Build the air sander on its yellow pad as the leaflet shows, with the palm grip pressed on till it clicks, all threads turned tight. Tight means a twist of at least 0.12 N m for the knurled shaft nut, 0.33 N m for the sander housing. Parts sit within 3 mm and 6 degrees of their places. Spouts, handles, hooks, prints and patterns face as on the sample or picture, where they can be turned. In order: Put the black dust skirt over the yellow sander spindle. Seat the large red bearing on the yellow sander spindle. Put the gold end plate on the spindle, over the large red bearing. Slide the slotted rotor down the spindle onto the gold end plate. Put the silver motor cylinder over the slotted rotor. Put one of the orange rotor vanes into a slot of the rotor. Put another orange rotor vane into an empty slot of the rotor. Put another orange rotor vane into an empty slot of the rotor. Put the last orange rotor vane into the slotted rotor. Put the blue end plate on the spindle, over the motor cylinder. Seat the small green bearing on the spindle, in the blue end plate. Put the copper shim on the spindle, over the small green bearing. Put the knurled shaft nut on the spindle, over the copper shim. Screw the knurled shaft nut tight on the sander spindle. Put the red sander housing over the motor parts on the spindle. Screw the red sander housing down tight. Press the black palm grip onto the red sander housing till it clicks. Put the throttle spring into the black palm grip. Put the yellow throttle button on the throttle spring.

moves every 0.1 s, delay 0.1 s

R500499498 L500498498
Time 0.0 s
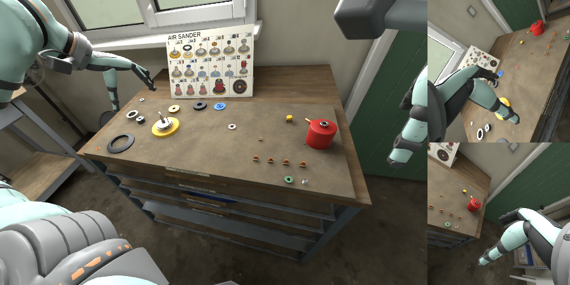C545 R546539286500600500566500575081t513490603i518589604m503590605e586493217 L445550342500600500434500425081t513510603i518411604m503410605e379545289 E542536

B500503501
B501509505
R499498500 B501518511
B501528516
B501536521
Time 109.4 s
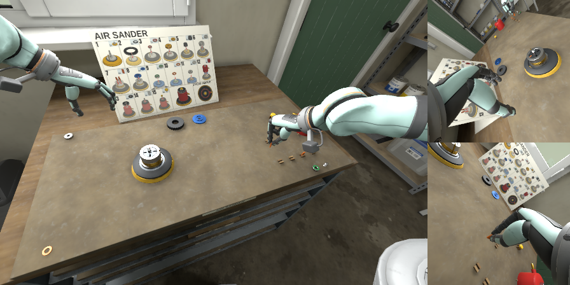C548 R547591336501600506435496576000t513533604i516544606m505537554e621526276 L428579345500600500414500449062t512498605i520424605m505423606e399546263 E479536

R454488492500482497500
R454489492500482498500e476509537
R454490492501482498500e473507536
R455491492501482498500t503509497e471506534
R455492492501482498500
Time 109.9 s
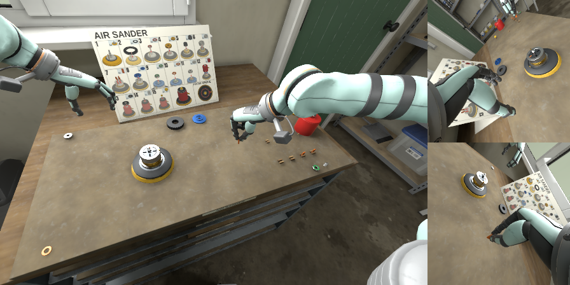C548 R521585332505600508412500548000t513533604i516544606m505538553e610531296 L429579344500600500414500449062t512498605i520424605m505423606e398546263 E479536

R454492492502482497500
R453493491502481497500
R452494491502481498500
R451496491502482499500
R449498491502483499500
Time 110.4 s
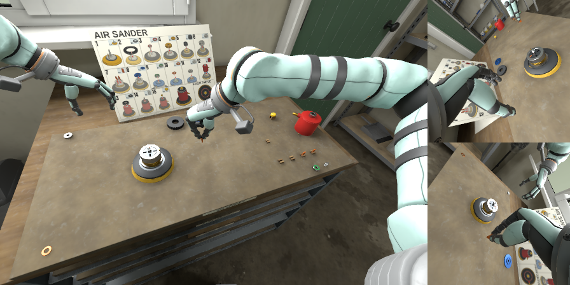C548 R496582328507599512401505514000t513533605i516544606m505538553e589534312 L429579344500600500414500449062t512498605i520424605m505423606e398546263 E479536

R448499491503484499500
R450503491502485499500
R455508491502487499500
R470515494502491500500e468510504
R485520497501495501500e483513502
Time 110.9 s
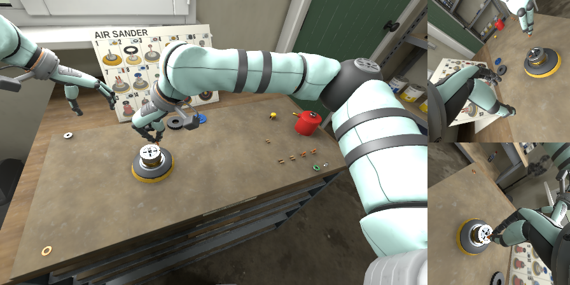C548 R468583324506598517402509485000t513533605i516544606m505538553e561538321 L429579344500600500414500449062t512498605i520424605m505423606e399546263 E479536

R495518498501498501500
R500514499t503510497
R501507500
R501501500
hold
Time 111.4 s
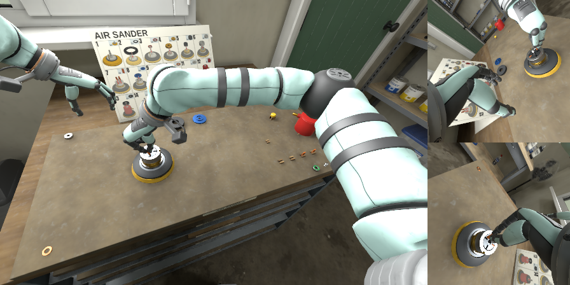C548 R464593323505598519402509480000t514533605i516544606m505538553e557543321 L429579344500600500414500449062t512498605i520424605m505423606e399546263 E479536

hold
hold
hold
R502499499
hold
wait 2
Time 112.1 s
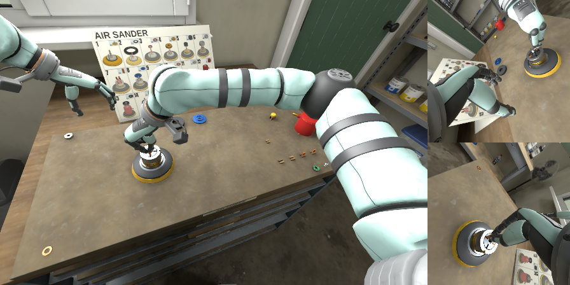C548 R464593324505598519402508480000t514533605i516544606m505538553e557543321 L429579344500600500414500449062t512498605i520424605m505423606e399546263 E479536

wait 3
R501500499499500501500
R501502500t504510496
R501503500
R501502499
R500500498
R500500497
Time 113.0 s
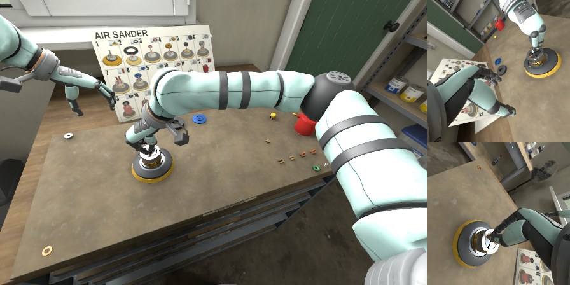C548 R464594324504598518402507480000t515533604i516544606m505538553e558545321 L429579344500600500414500449062t512498605i520424605m505423606e399546263 E479536

R500500498499500501500
R500500499497500502500
R501500501493500504500
R503500503490500507500
R504500503488500508500t501509497
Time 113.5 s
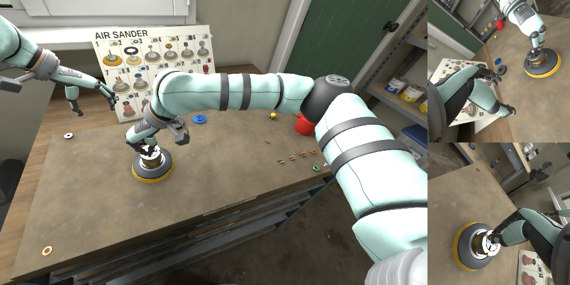C548 R464595324501599512402503480000t516534604i516544606m505538553e559547322 L429579344500600500414500449062t512498605i520424605m505423606e399546263 E479536

R504500503489500507500
R503500502493500504500
hold
hold
hold
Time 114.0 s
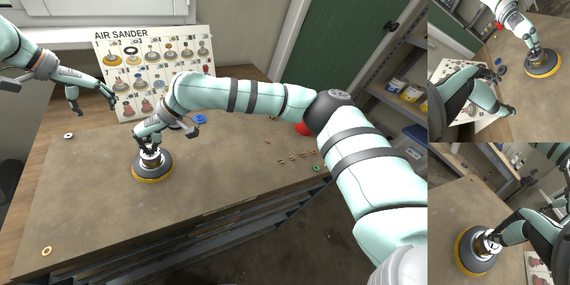C548 R465595325491600497402491480000t515533604i516544606m505538553e563553321 L429579344500600500414500449062t512498605i520424605m505423606e399546263 E479536

hold
R500501499
R500503498
R500502498
R501500499
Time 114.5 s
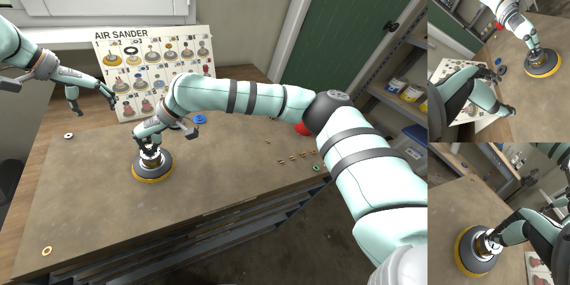C548 R465596325491600497402491480000t515533604i516544606m505538553e563554321 L429579344500600500414500449062t512498605i520424605m505423606e399546263 E479536

hold
hold
Rt501507498i500492497
Rt501502499i500497499
Rt500499500i500501500
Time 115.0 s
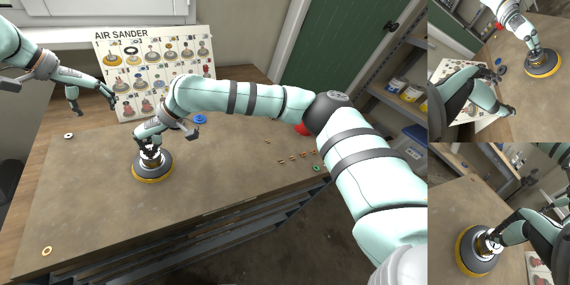C548 R465597325491600497402491480000t515533604i515544606m505538553e563554321 L429579344500600500414500449062t512498605i520424605m505423606e399546263 E479536

Rt500499500
Rt500498500i500502500
Rt500497500i500502500
Rt500493500i500507499m500500501
Rt499492500i499506499m500499505
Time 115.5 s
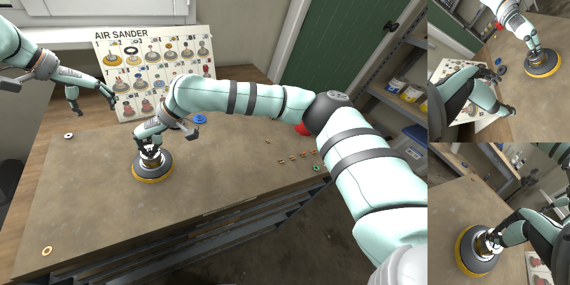C548 R465597325491600497402491480000t515532604i515547606m505538553e563554321 L429579344500600500414500449062t512498605i520424605m505423606e399546263 E479536

Rt498492500i498504500m500498506
Rm500499506
R500499499t498496500i499500500m500500505
Rm500501503
Rm500500502
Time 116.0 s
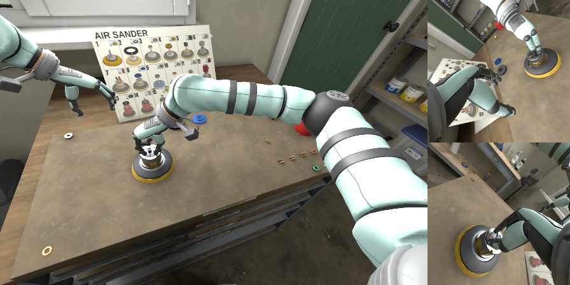C548 R465597325491600497402491480008t513523604i513552606m505536560e563554321 L429579344500600500414500449062t512498605i520424605m505423606e399546263 E479536

Rt499499501m500500501
Rt499500501
R501498499
R501492499
R503485500500501500500t499501500
R514480501500504500500t500503500
R528477502500508500500t501503500
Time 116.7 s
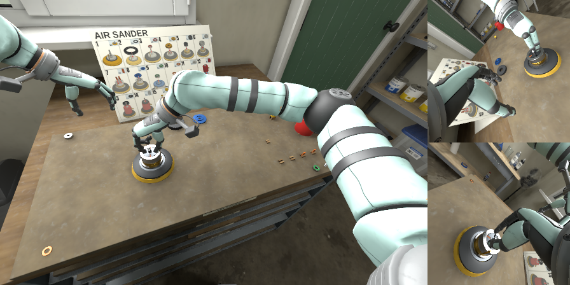C548 R465594325491600497402491481009t512523605i513552605m505536562e563552321 L429579344500600500414500449062t512498605i520424605m505423606e399546263 E479536

R542480505500511500500
R550485507500514500500
R553490507500516500500t500501500
R554493507500517499500
R554496508500518499500
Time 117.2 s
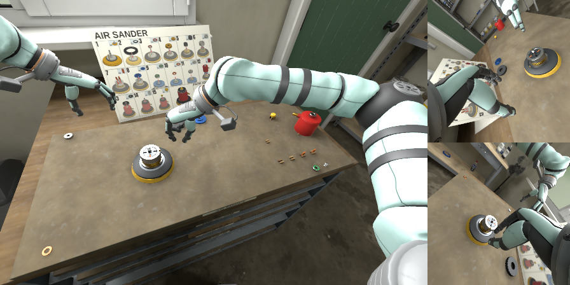C548 R487585328490600500401490504006t513526605i513552605m505536562e587544315 L429579344500600500414500449062t512498605i520424605m505423606e398546263 E479536

R553497508500518499500
R552498507500518499500
R551499507500519499500
R550500507500519499500
R549501507500519499500
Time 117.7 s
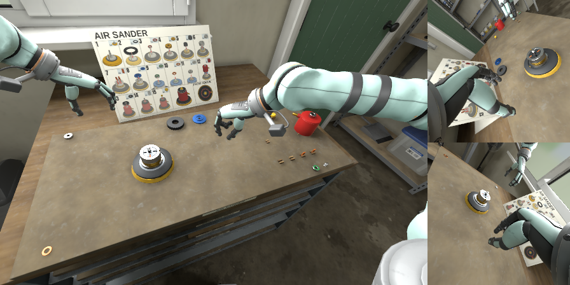C548 R517584333491600503408491538005t513526605i513552605m505536562e610535296 L429579344500600500414500449062t512498605i520424605m505423606e398546263 E479536

R549502507500518500500
R549503506499518500500
R550503507500519499500
R551504507500519499500
R552506507500518499500e506490473
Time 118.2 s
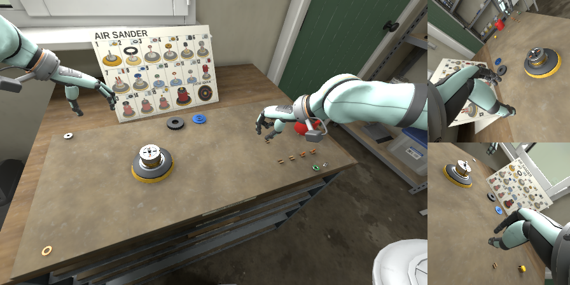C548 R545586338493600506427491568005t513526605i513552605m505536562e621525276 L428579344500600500414500449062t512498605i520424605m505423606e398546263 E479536

R552507507500518499500
R552509508500517499500
R551511507500515499500
R547514506500514499500
R541517506500512499500
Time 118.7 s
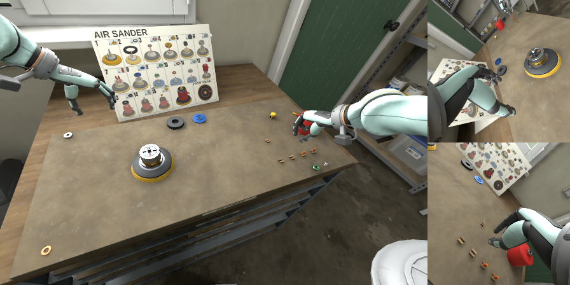C548 R574591342495600507453491588005t512526605i513552605m505536562e623519262 L429579344500600500414500449062t512498605i520424605m505423606e398546263 E479536

R525517503500507499500
R510514501500503499500
R503507499
hold
hold
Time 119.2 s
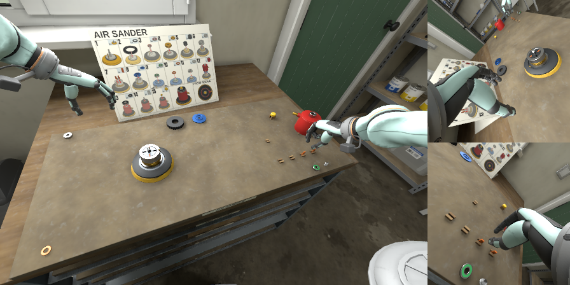C548 R586600344497600507464492593005t512526605i513552605m505536562e623519263 L428579344500600500414500449062t512498605i520424605m505423606e398546263 E479536

R499497499
hold
hold
hold
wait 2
R499498499500501500500
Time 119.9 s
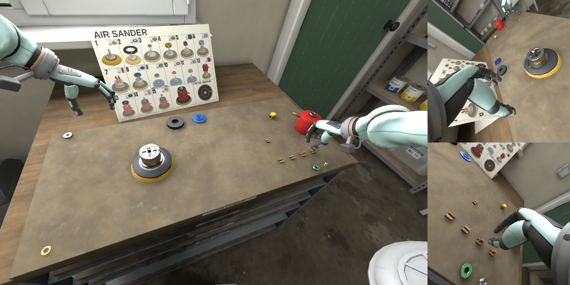C548 R586600345497600507464492593005t512526605i513552605m505536562e623519263 L429579344500600500414500449062t512498605i520424605m505423606e398546263 E479536

hold
R499498498
R499498498
hold
hold
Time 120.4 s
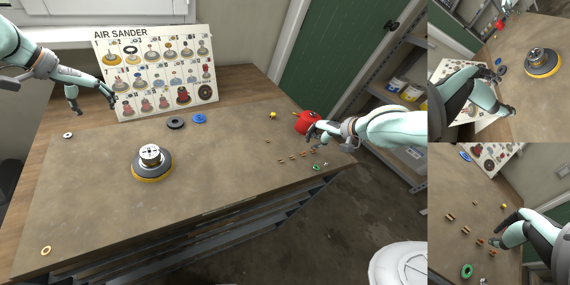C548 R586600344497600507465492593005t512526605i513552605m505536562e623519263 L429579344500600500414500449062t512498605i520424605m505423606e398546263 E479536

R500504499
R499511498
R499515498
R499517498
R499514499
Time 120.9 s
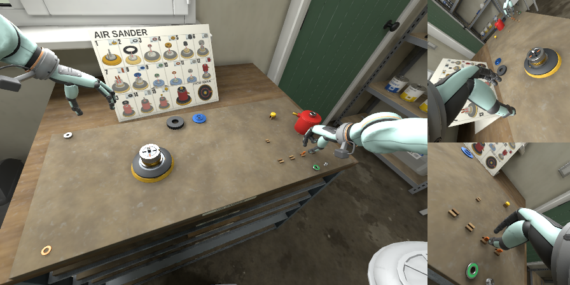C548 R586606344497600507465492593005t512526605i513552605m505536562e623521265 L429579344500600500414500449062t512498605i520424605m505423606e398546263 E479536

R499510499
R500504498
hold
hold
hold
Rt500506500i500495500
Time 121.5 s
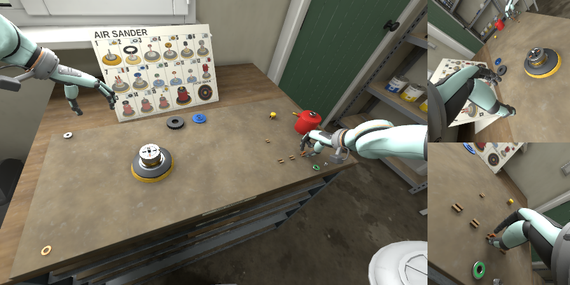C548 R586610344497600507465492593005t512526605i513552605m505536562e623523267 L429579344500600500414500449062t512498605i520424605m505423606e398546263 E479536

hold
Rt500506500i500495500
Rt500506500i500495500
Rt500505500i501495500
Rt500503499i500497499
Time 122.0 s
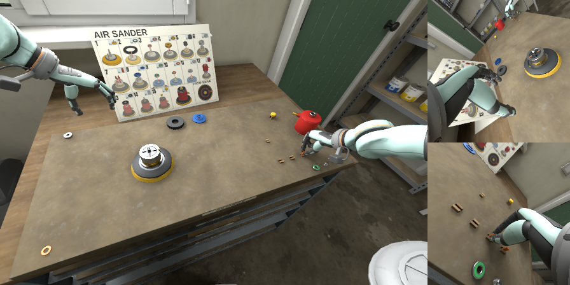C548 R586610344497600507465492593000t512533605i513547606m505536562e623523267 L429579344500600500414500449062t512498605i520424605m505423606e398546263 E479536

Rt501507497i501493497m500500499
Rt502510495i502490495m500500497
Ri501493496
Rt501511496m500500497
Rt501510497m500500497
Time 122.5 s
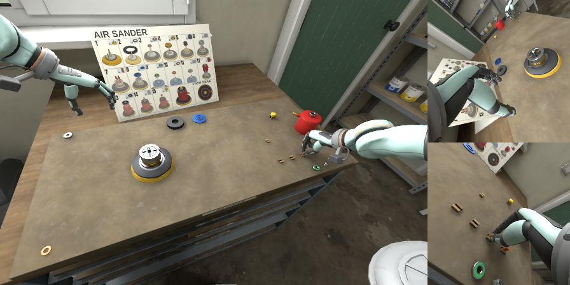C548 R586610344497600507465492593000t513534604i514545605m505536559e623523267 L429579344500600500414500449062t512498605i520424605m505423606e398546263 E479536

Rt501509497
hold
R499496499t501508497m500500497
R499491499
R497484499
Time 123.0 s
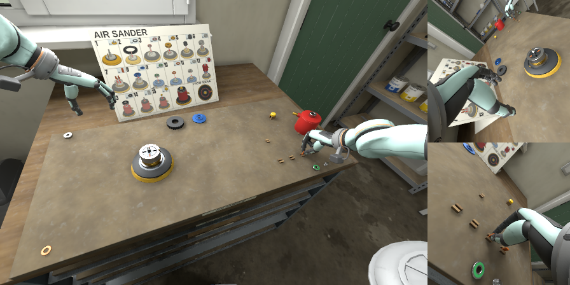C548 R585609344497600507465492593000t513535604i514546605m505537556e623523267 L429579344500600500414500449062t512498605i520424605m505423606e398546263 E479536

R492478498m500501498
R481475496500500499500
R467475494500501498500
R456476493499502498500
R452479493499501498500
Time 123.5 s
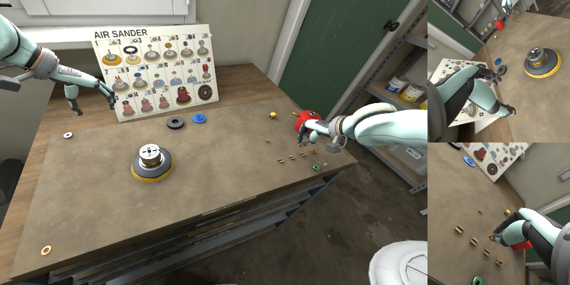C548 R574597343499600507466493594000t513535604i514546605m505538553e622520265 L428579344500600500414500449062t512498605i520424605m505423606e398546263 E479536

R450482492499501498500
R450484492499502498500
R450486492499502498500
R450487492499502498500e480520547
R449488493499502497500e473518551
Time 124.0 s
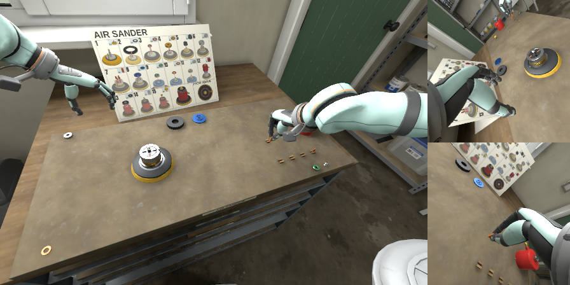C548 R547589339504600504469497595000t512535604i514546605m505538553e620528280 L429579344500600500414500449062t512498605i520424605m505423606e398546263 E479536

R449489493499501497500e464515551
R448490492499501497500
R449491492499502497500
R449492492499502497500
R449492492498502498500
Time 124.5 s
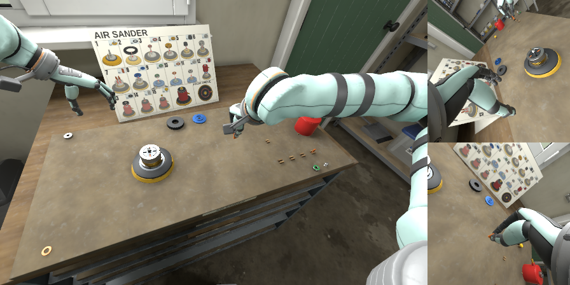C548 R519584335510600502472501596000t512535604i514546605m505538553e599535306 L429579344500600500414500449062t512498605i520424605m505423606e398546263 E479536

R449493492499502498500
R448494491499502497500
R448495491499502498500
R449496492499501498500
R449498492499501498500
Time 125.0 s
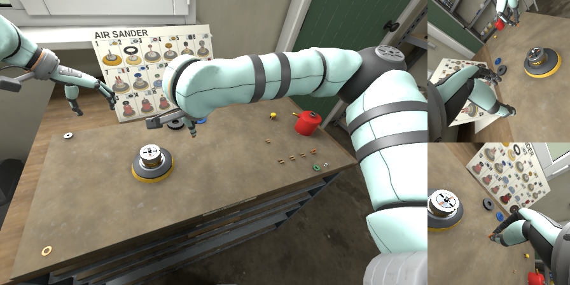C548 R490582331515599498476505597000t512535604i514546605m505538553e567532319 L429579344500600500414500449062t512498605i520424605m505423606e399546263 E479536

R449500492499501499500
R451503492499501499500
R454507493499501499500
R465512495500501500500
R481517497
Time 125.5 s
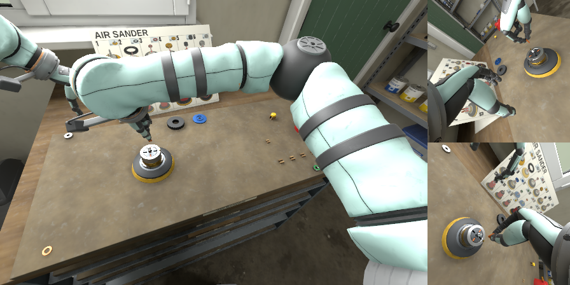C548 R463584327519598495479509597000t512535604i514546605m505538553e537531317 L429579344500600500414500449062t512498605i520424605m505423606e399546263 E479536

R493518499500500501500
R499516500
R502510499
R502503499
hold
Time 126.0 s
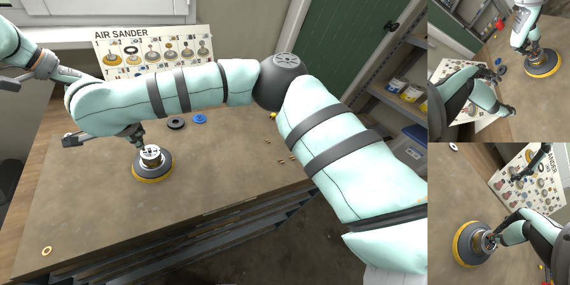C548 R460592327519598496479508597000t512535604i514546605m505538553e530537316 L429579344500600500414500449062t512498605i520424605m505423606e399546263 E479536

R501499499
hold
hold
hold
R502498500e501506501
hold
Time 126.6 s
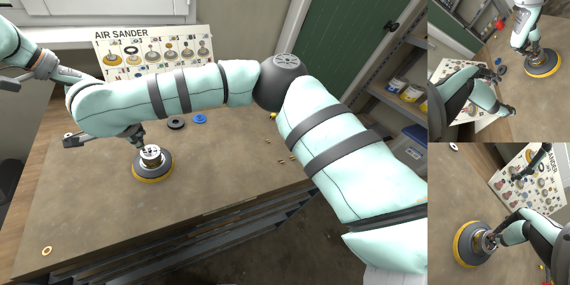C548 R460593327519598496479508597000t512535604i514546605m505538553e531537316 L429579344500600500414500449062t512498605i520424605m505423606e399546263 E479536

hold
hold
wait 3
R502501498499500500500
R503503498
R502503499
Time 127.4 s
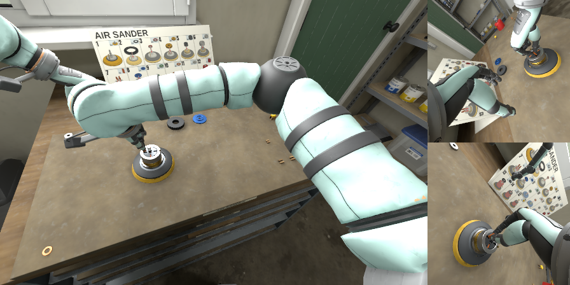C548 R460594327519598495479509597000t512535604i514546605m505538553e531538317 L429579344500600500414500449062t512498605i520424605m505423606e399546263 E479536

R501502499t502508497
R500500499
R500499500
R500500500501500501500
R500500500502500503500
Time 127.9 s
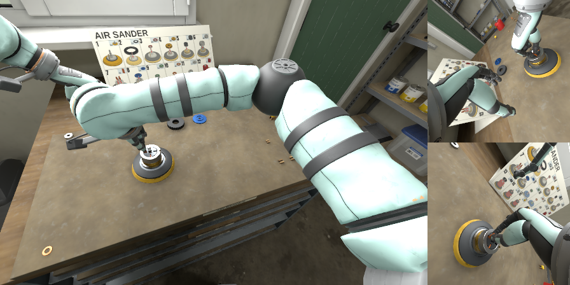C548 R460595327518598495479509597000t513535604i514546605m505538553e531539317 L429579344500600500414500449062t512498605i520424605m505423606e399546263 E479536

R502500499504500507500
R505500497506500511500
R506500496507500512500
R505500496507500511500
R503500497504500507500
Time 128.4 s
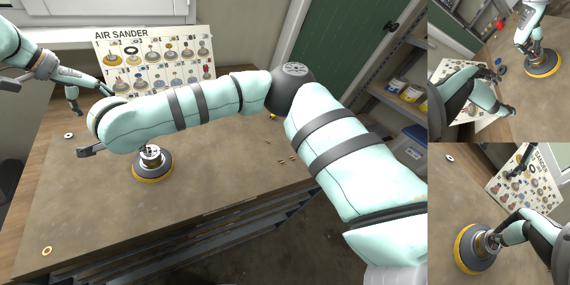C548 R461595326502600505479496598000t513535604i514546605m505538553e537541319 L429579344500600500414500449062t512498605i520424605m505423606e399546263 E479536

hold
R501498499
hold
hold
R501500499
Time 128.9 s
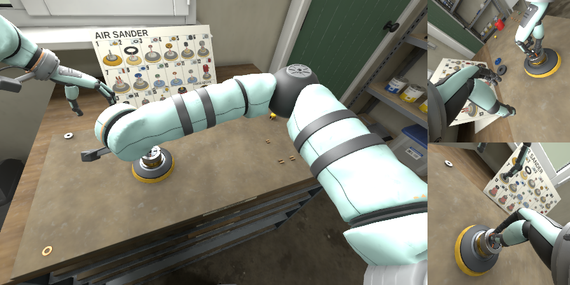C548 R461596326498600507479493598000t513535604i514546605m505538553e539542319 L429579344500600500414500449062t512498605i520424605m505423606e399546263 E479536

R501502499
hold
hold
R501499499
hold
